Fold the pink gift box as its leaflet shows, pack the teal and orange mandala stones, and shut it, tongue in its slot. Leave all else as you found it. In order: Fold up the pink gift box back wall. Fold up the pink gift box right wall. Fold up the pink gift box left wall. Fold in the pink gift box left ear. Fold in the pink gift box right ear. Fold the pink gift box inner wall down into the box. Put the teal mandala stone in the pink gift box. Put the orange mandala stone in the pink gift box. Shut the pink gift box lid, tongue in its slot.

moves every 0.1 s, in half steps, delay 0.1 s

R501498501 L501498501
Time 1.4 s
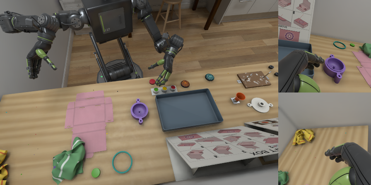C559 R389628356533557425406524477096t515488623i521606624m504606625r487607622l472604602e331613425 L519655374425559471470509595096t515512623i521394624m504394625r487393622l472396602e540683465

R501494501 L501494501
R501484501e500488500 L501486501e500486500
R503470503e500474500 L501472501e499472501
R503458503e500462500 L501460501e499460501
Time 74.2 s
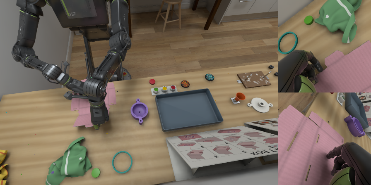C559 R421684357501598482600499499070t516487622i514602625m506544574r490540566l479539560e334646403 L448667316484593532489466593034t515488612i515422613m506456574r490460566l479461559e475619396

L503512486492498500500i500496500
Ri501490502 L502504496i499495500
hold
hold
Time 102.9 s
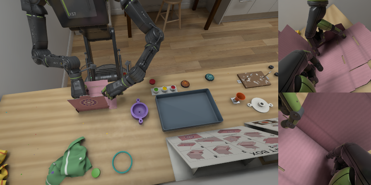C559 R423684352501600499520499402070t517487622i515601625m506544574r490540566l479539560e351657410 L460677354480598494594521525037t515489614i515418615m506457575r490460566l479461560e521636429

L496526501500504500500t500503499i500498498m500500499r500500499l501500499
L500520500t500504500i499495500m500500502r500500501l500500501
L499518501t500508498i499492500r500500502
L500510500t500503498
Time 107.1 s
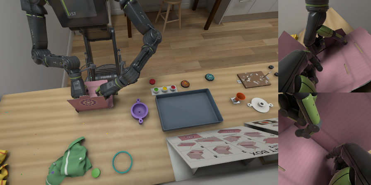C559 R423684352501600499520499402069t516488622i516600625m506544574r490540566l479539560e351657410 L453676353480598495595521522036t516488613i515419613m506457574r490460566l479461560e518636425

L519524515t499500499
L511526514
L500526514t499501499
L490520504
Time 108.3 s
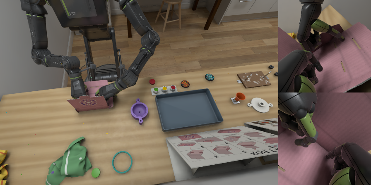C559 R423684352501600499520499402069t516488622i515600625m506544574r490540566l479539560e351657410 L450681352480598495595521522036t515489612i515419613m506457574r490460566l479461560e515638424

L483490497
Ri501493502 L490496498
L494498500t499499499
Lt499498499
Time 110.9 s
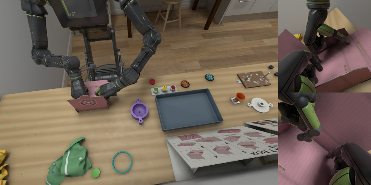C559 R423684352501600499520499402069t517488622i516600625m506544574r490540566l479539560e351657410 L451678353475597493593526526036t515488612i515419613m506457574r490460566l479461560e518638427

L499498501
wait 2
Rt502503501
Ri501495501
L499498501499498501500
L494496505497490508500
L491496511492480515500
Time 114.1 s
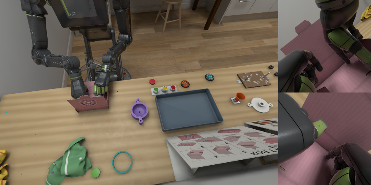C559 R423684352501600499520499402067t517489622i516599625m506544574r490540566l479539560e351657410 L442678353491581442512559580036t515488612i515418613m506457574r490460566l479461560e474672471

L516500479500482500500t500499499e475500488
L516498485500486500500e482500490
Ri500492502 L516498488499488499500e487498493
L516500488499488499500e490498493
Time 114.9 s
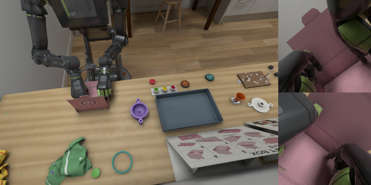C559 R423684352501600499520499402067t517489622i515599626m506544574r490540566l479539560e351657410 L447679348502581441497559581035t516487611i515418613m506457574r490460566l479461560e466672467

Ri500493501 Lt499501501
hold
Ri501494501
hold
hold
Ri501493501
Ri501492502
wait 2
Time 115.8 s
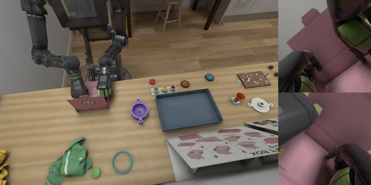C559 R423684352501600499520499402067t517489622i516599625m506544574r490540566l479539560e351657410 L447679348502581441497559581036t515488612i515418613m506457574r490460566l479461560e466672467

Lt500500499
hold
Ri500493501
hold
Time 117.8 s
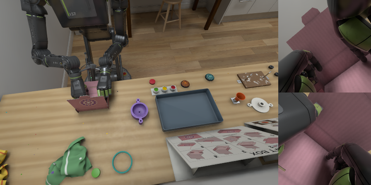C559 R423684352501600499520499402067t517489622i515599626m506544574r490540566l479539560e351657410 L447679348502581441497559581036t515488611i515418613m506457574r490460566l479461560e466672467

Ri501493501 L487498521503516500500e561498500
L489496529503520500500e585496500
L493496534506524500500e592492498
L493496537506526500500e586486501
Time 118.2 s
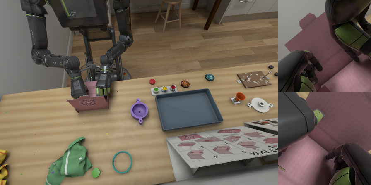C559 R423684352501600499520499402067t517489622i516599625m506544574r490540566l479539560e351657410 L445678352496582443506557582036t515488611i515418613m506457574r490460566l479461560e478671468

R498508504 L495490532507528499500
R498498504 L501476524509528497500
R500486503 L508464514511528497500
R500478503 L510458507513528496500
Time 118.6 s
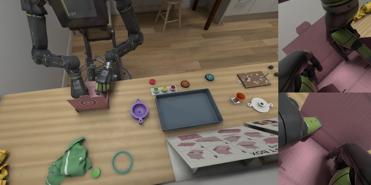C559 R423684352501600499520499402065t518490623i516597626m506544574r490540566l479539560e351657410 L443676359486585449523553581035t515488611i515418613m506457574r490460566l479461560e496667465

R499478501t497498501i499505500 L511454506514528495500
R499486501t497497500i499512498 L510452507516528493500
Ri499512497 L508464506513522496500
L504480504
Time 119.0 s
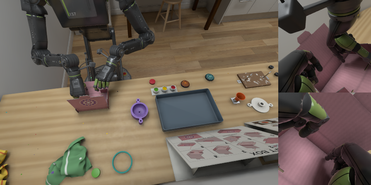C559 R423680353500600500520500402068t516488623i516598626m506544574r490540566l479539560e352656409 L446668361481590461542543580035t515488611i515418613m506457574r490460566l479461560e513657454

hold
hold
hold
hold
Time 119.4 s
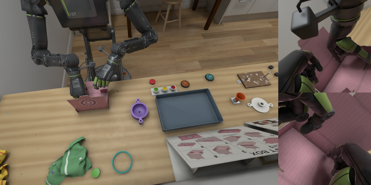C559 R423680353500600500520500402071t515488623i515605624m506544574r490540566l479539560e352656409 L446666362479591465546541579035t515488611i515418613m506457574r490460566l479461560e516654451

hold
R497498500
L497496503
hold
hold
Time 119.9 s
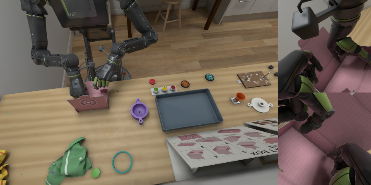C559 R422680352500600500520500402071t515488623i515605624m506544574r490540566l479539560e351656409 L446665362479591465546541579035t515488611i515418613m506457574r490460566l479461560e516654451

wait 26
R495490513489496497500t500504501i500496501 L500496494507510490500t500501502i500498503
R492482524479492495500t500516501i500483499e463506519 L503492486515520481500t501506510i500488512
R491480531475490494500t500517498i500483498e454506524 L505488482518522478500t500516513i500483512
R491482531473488492500t500514494i500486492 L506490483518522478500t501517510
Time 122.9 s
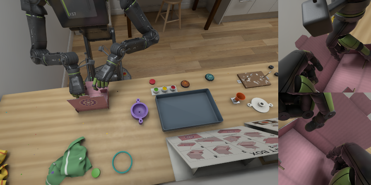C559 R422678354502600492523492403062t515494624i515598625m506544574r490540566l479539560e348657411 L446665360483594471554534577040t515490615i515414618m506457574r490460566l479461560e518650445

R489482529473488492500t500508492i500494493 L503492483516522479500
R488484531475488494500t500503495i500496492 L503492480515522478500t500505500i500497500
R488488531478486494500t500504494i500498496 L502496479513524479500t499502499
R485494531479486492500t500506498i500495500m500500499l500500499 L501502477510526479500
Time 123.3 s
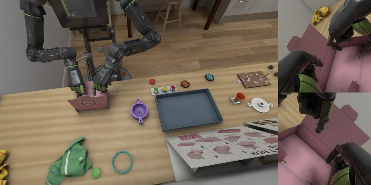C559 R420675360509596474530472409039t515509617i515583616m506544574r490540566l479539560e338658417 L448664357496599484570514570064t516507625i515400625m506457574r490460566l479461560e518642432

R481498526482484492500t500502496i500500499m500500501l500499500 L499514479508528482500
R477500525485484492500t500504500i500496499m500500499l500500499 L498522480505530485500t500501500
R474504519486482494500t500507499i501493497m500500497r500500497l500500498 L499526479502532484500
R471508513487480493500t500499499i500502499m500500501r500500501l500500501 L499528479500532486500
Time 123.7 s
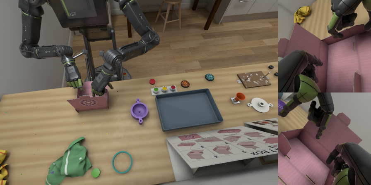C559 R417674365518591462538458418034t516513613i515580614m506544574r490540566l479539559e326657425 L449667352507599490584499555066t515509624i515398625m506457574r490460566l479461560e515637423

R469510505489480494500m500500502r500500501l500500501 L502534484500522489500
R470512501490482493500m500500502 L503540492500514494500
R475514494492482494500 L503542497
R481514488492482494500 L501540501499502499500
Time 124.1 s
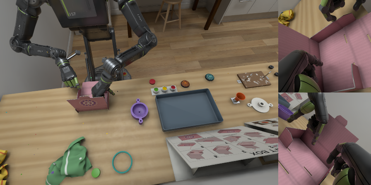C559 R411676366528586458547450428035t516513612i515582613m506544574r490540566l479539559e313650431 L449675348514598489592491539066t515509624i515398625m506457574r490460566l479461560e511636419

R493512481493486496500 L501532501
R503512477494490497500 L501522501
R505506485497494497500 L501516501
L503516503
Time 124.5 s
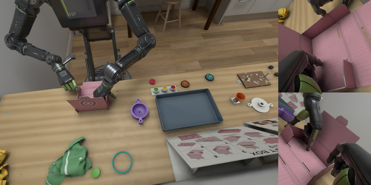C559 R409679363534583457552445435035t516512612i515582613m506544574r490540566l479539559e310647431 L449682348514598489592491538066t515509624i515398625m506457574r490460566l479461560e510639420

Li501499500
R501500499 L503514503
R501500499
hold
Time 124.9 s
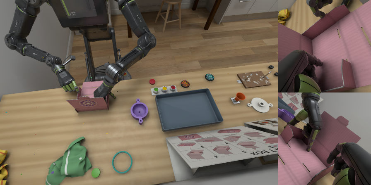C559 R409680362536583457553444436035t516512612i515582613m506544574r490540566l479539559e310647431 L449682348512598487592493538067t515509624i514398625m506457574r490460566l479461560e510639421

R503498500 Li502500500
R511500497 L501516501
R521500496 L501518501
R526498495e518508481 L500520503
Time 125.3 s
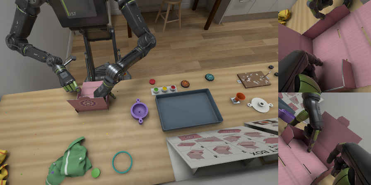C559 R411680362536583457553444436035t516512612i515582613m506544574r490540566l479539559e311648430 L449682348512598487592494538066t515509624i515398625m506457574r490460566l479461560e510640421

R527498494
R530500494500502500500
R531500492499506499500 Li502499500
R531498487497512497500
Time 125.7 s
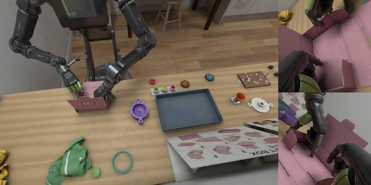C559 R417680361536583456552444436036t515512612i515582613m506544574r490540566l479539559e315650427 L449682348511598487592495538066t515509624i514399625m506457574r490460566l479461560e510640421

R529498481497518497500 Li503499500
R522500474499524499500
R516500468497528500500
R510500463497530500500
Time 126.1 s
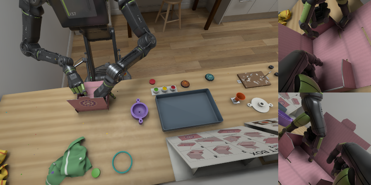C559 R422679356530581450542442430036t515512612i515582613m506544574r490540566l479539559e326658428 L449682348511598486592495538066t515509624i515398625m506457574r490460566l479461560e510640421

R502500462500532500500 Li503500500
R494500464500528500500 Li503501500
R489500471500522500500t499500499 Li503502501
R486500477500516500500 Li503504501
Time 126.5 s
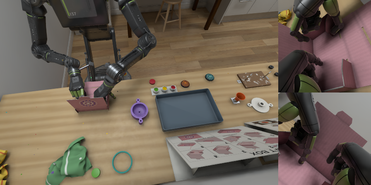C559 R422679348519581445526442423036t516512612i515582613m506544574r490540566l479539559e338664429 L449682348511598486592495538066t515509624i515398624m506457574r490460566l479461560e510640421

R486500480500514500500e513502496 Li502506502
R488498484500512500500t499500500e510500496 L501520504i502507502
R488500487500510500500e510502499 Li502508502
R492500491500506500500e506502500 Li502509502
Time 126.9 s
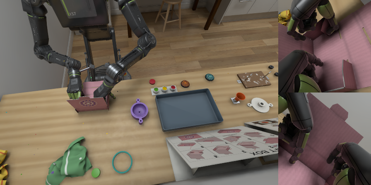C559 R420679344513581443518442421036t515511611i515582613m506544574r490540566l479539559e342665429 L449682347511598486592495538066t515509624i515399625m506457574r490460566l479461560e510640421

Re503500500 Li502510502
L504520504i503511503
Rt500501501 Li503512503
hold
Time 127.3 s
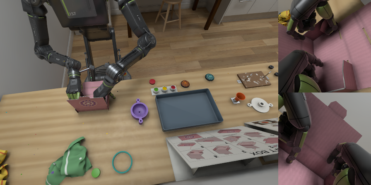C559 R419679344512581443517442421036t515512611i515582613m506544574r490540566l479539559e343665429 L449682347511598486592495538065t515509624i515401625m506457574r490460566l479461560e510640421

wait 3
Ll501500500
hold
hold
Rt500500499
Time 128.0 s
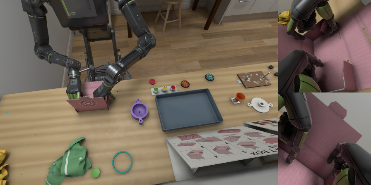C559 R419679344512581443517442421036t515512612i515582613m506544574r490540566l479539559e343665429 L448682347511598486592496538065t515509624i515401626m506457574r490460566l479461560e510640421

hold
hold
hold
Ll499500500
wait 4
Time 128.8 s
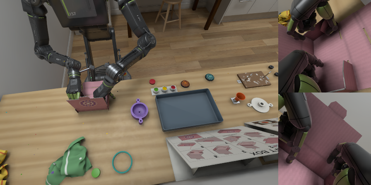C559 R419679344512581443517442421036t515512612i515582613m506544574r490540566l479539559e343665429 L448682347511598486592495538065t515509624i515401626m506457574r490460566l478461560e510640421

Rt500500501
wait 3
Rt499500500
hold
hold
R501500501
R507500507500498500500
R515500516503494500500t500500499
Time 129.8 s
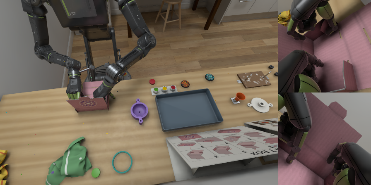C559 R419679344512581443517442421036t515512612i515582613m506544574r490540566l479539559e343665429 L448682347511598486592495538065t515509624i515401626m506457574r490460566l478461560e510640421

R518500525504494502500
R513498531506494503500
R513496537507494502500
R512496541508496503500
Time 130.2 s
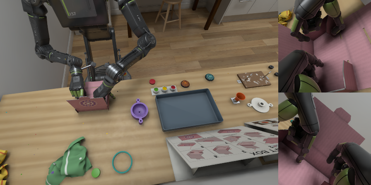C559 R422679350514583446521444420036t515512611i515582613m506544574r490540566l479539559e343665431 L448682347510598486592496538065t515509624i515401626m506457574r490460566l478461560e510640421

R513494548513496502500e503504506
R514492556518498505500e508504503
R515492560521500508500e518506505
R517490561522500506500
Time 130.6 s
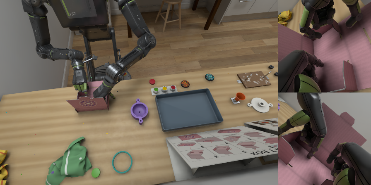C559 R425678361512589455524454415036t515512611i515582613m506544574r490540566l479539559e343666432 L448682347511598486592495538065t515509624i515401626m506457574r490460566l478461560e510640421

R517490558522500506500
R514488556522500506500
R514488556521500505500
R511490550518500505500
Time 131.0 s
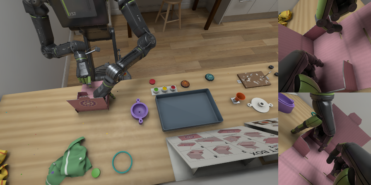C559 R428676375508595470526469408036t515512611i515582613m506544574r490540566l479539559e350668434 L448682347511598486592495538065t515509624i515401626m506457574r490460566l478461560e510640421

R508494531511500503500
hold
hold
hold
hold
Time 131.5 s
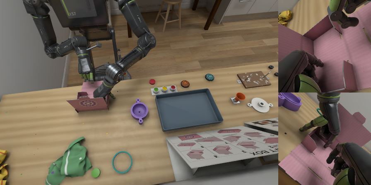C559 R429675381507597477526476407036t515512611i515582613m506544574r490540566l479539559e354669436 L448682347511598486592495538065t515509624i515401626m506457574r490460566l478461560e510640421

hold
R500500497
hold
R500500497
hold
Li502511502
R499502499
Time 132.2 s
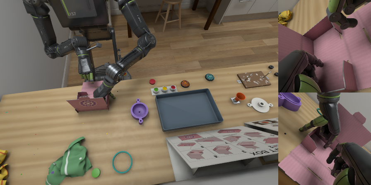C559 R429675380507597477526476407036t515512611i515582613m506544574r490540566l479539559e354669436 L448682347511598486592495538065t515509624i515401626m506457574r490460566l478461560e510640421

R500514497501500501500
R500528494504500502500e492498497
R499536493504500502500 L507520504
R499534493504500502500
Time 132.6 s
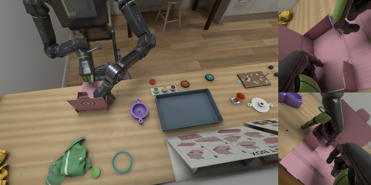C559 R429679380506597478526477406036t515512611i515582613m506544574r490540566l479539559e353669436 L448682347511598486592495538065t515509624i515401626m506457574r490460566l478461560e510640421

R499528496
R500520494
R500514494
R500512494 Li503511502
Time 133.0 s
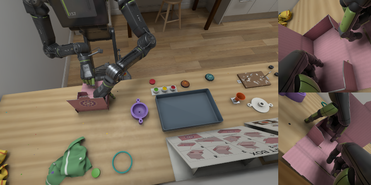C559 R429685379505598480527479406036t515512611i515582613m506544574r490540566l479539559e352669436 L448682347511598486592495538065t515509624i515401626m506457574r490460566l478461560e510640421

R500506492
R500502489
R502500487t500500501
R500498486
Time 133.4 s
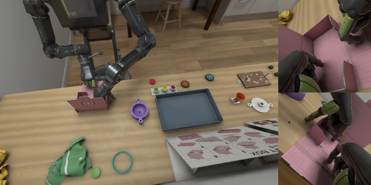C559 R429686377505598480527479406037t515511611i515582613m506544574r490540566l479539559e352669436 L448682347511598486592495538065t515509624i515401626m506457574r490460566l478461560e510640421

R500498486500500500500
R500498486t499503500
R500496489t499504499
R499492490t499505499
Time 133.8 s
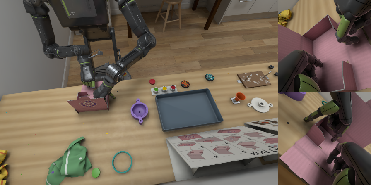C559 R430686376505598481527480406040t516508613i515582613m506544574r490540566l479539559e352669435 L449682347511598486592495539065t515509624i514401625m506457574r490460566l478461560e510640421

R499486490t498506498
R500482492496500498500t498506498
R500478492490500498500t498506498 Li505511503
R499474493486500497500t498506498
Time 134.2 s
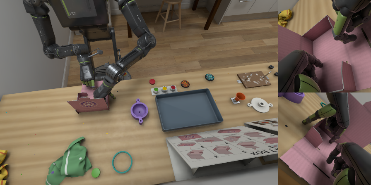C559 R430684376506598479527478406038t516510612i515582613m506544574r490540566l479539559e353668435 L449682347511598486592495539065t515509624i514402625m506457574r490460566l478461560e510640421

R499466490479500495500
R499460490473500492500 Li506511502
R499458487466500491500e477498505 Li506510502
R499456484463500490500e476498504
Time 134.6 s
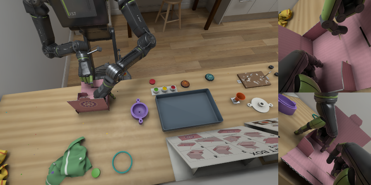C559 R430676374510593464526462411035t515513611i515582613m506544574r490540566l479539559e351669436 L449682347511598486592495539065t515509624i514402626m506457574r490460566l478461560e510640421

R499458482462500489500e477498505 Li506510502
R501460480465500489500e480498505
R499462476469500491500e486496497 Li506511502
R501464469475500494500
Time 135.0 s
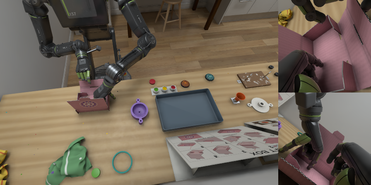C559 R430667370517579441522439424034t514514610i515582613m506544574r490540566l479539559e346668437 L449682347511598486592495539065t515509624i515402625m506457574r490460566l478461560e510640421

R502468462483500497500t500501501
R504474458492500497500t500500501 L504520510
R504482455t500500501
R503488453t500499501
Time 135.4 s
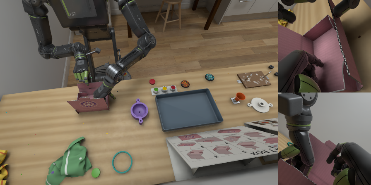C559 R431661361519572434520431430034t514514611i515582613m506544574r490540566l479539559e347667433 L449682347511598486592495539064t515509624i515402626m506457574r490460566l478461560e510640421

R504494455
R504500460
R502502476
Rt500499500
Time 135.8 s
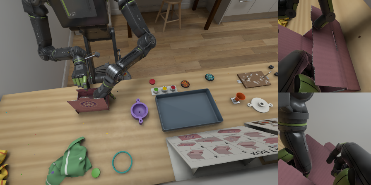C559 R432660352519572434520431430035t514513612i515582613m506544574r490540566l479539559e349666427 L449682347511598486592495539064t515509624i515402626m506457574r490460566l478461560e510640421

hold
Rt501499500
hold
hold
hold
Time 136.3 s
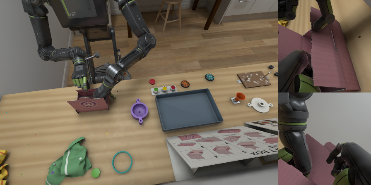C559 R432660352519572434520431430036t515512612i515582613m506544574r490540566l479539559e349666427 L449682347511598486592495539064t515509624i515402625m506457574r490460566l478461560e510640421

hold
Re495496494
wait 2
R500500503
hold
